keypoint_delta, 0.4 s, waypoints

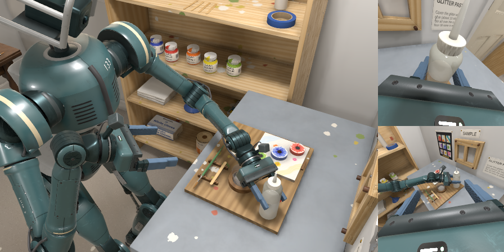R -83 556 548, 84 38 40, 44 -3 -90, 110. L 217 810 565, 42 34 -84, -90 0 -44, 52. Base. Camera 1726, -2 67 74, 100 3 0

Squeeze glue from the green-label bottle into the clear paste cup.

R500500500 L500500500505500502496501498 B500500500
